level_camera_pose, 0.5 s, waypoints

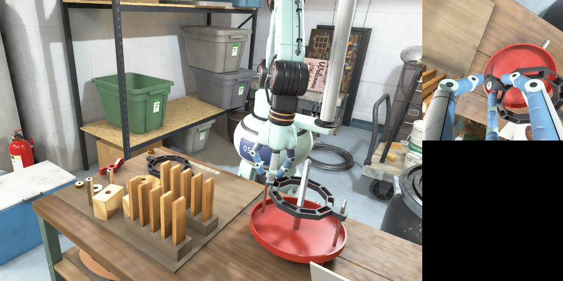R 166 387 697, -4 100 6, 77 7 -64, 35, tips 0 -26 146, 22 12 146, -22 12 146. Base. Camera 549, 2 39 92, 100 -4 0
R542597424496600506577507436035t500500500i500500500m500500500 B500500500

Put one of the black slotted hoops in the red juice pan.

R541599424496600506577507436035
